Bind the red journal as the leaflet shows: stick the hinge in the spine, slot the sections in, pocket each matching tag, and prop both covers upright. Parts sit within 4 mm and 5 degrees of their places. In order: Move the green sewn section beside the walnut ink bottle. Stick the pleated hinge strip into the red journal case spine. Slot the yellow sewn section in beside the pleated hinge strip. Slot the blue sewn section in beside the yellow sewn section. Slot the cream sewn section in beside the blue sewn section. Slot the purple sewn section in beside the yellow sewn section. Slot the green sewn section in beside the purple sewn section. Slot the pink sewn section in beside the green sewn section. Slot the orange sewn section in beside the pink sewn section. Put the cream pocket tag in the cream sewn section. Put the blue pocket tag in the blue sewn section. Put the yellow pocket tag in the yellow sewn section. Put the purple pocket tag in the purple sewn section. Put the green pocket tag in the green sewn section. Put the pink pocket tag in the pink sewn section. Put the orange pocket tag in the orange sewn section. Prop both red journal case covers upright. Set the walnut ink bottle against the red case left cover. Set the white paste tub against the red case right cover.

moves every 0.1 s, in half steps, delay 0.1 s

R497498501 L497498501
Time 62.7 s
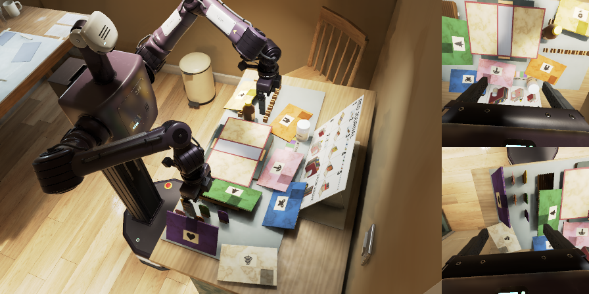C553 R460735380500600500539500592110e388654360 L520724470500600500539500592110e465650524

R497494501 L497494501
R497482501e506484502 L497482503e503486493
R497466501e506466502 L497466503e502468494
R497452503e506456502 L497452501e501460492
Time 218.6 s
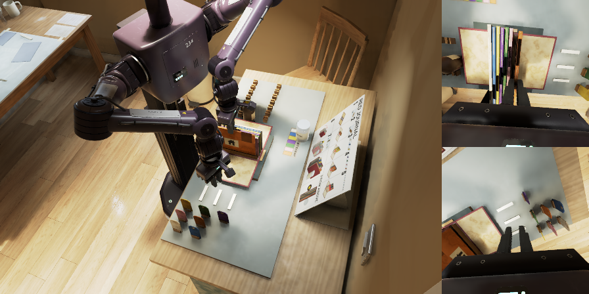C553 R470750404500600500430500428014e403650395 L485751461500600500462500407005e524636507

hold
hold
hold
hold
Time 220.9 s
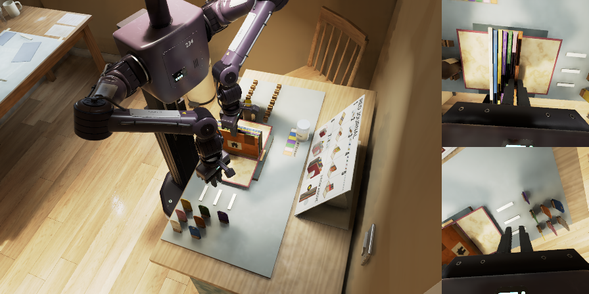C553 R470750403500600500430500428014e403650395 L487756462500600500462500407005e526639505

hold
hold
R494502499500498500506 L501490503
R482508492500494500500e481522489 L503474503
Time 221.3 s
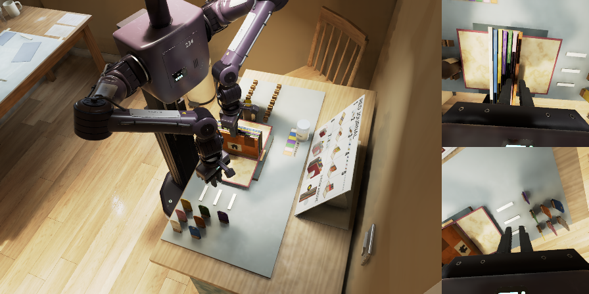C553 R470750403500600500431500428014e403650395 L487756462500600500462500407014e526639505

R459516480500488500500e461536485 L521468516
R433528464500482500500e439530489 L552474536e525478563
R418538454500476500500e423538493 L581486555e536486583
R410540450498474499500e414548498 L598494566e559514602
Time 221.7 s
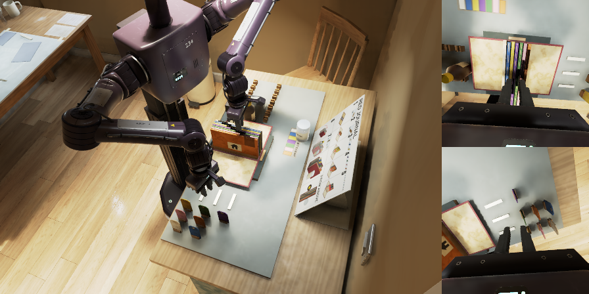C553 R459756397500600500439500421020e394655393 L495750467500600500462500407014e528635514

R407542449498474499500e411554505 L607498570e576550618
R407544449500472500500e414554513 L611502572500500500500e572574627
R418538454500476500500e430548516 L597502564e549576613
R434528465499482502500e452536514 L575500552e527560584
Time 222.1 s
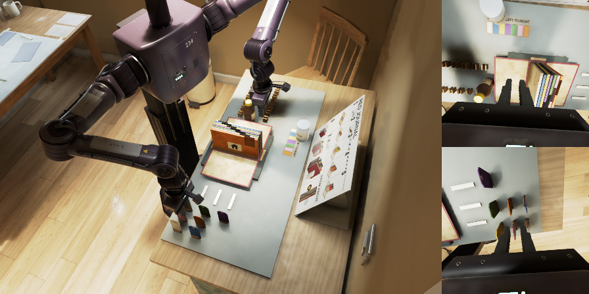C553 R439765385500600501456501410020e373667395 L518750482500600499463499407014e542644540

R459516478499488502500 L547500533
R483506493 L520500513
hold
hold
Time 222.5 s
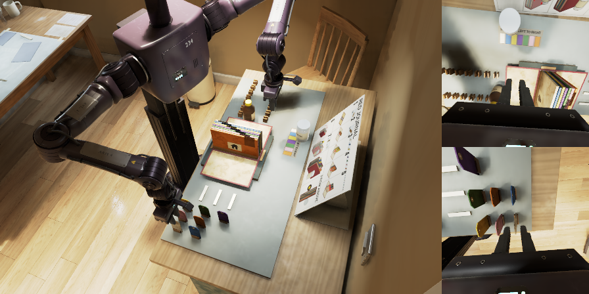C553 R431769381500600500463500407020e365672397 L527750487500600499462499407014e546652553

hold
hold
R499504502
R499514502
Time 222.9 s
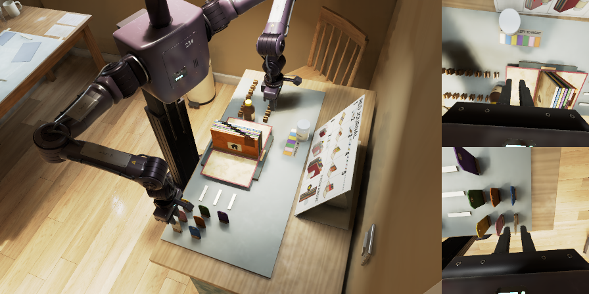C553 R432769381500600500463500407020e365672397 L527750487500600500462500407014e546652553

R499528502e507514494
R499538502499500497500e506522496
R499534502e506516496
R499524502498500499480e509510495
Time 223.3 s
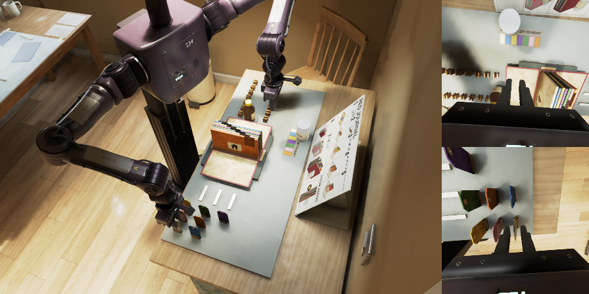C553 R431776381500600500463500407020e366675396 L527750487500600500462500407014e546652553

R499512502e511506496
hold
hold
hold
hold
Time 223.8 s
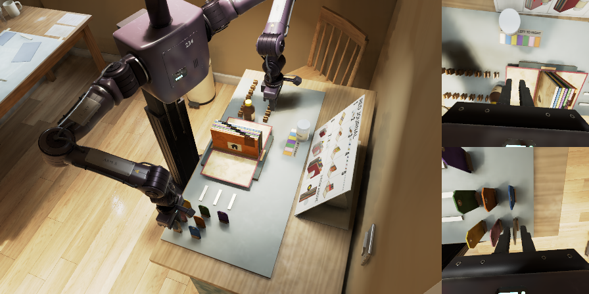C553 R431778380500600499463500407020e366676396 L527750487500600500462500407014e546652553

hold
hold
hold
hold
R500496504
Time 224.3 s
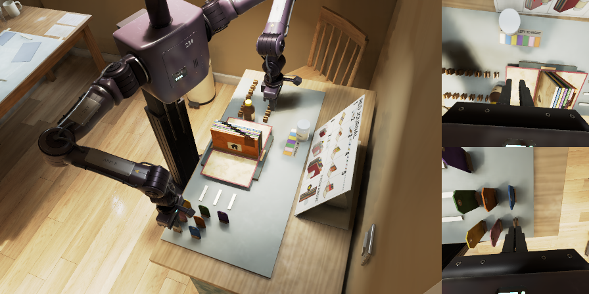C553 R431778380500600499463500407001e366676396 L527750487500600500462500407014e546652553

R500486504
R500470504
R500446504
R500424504
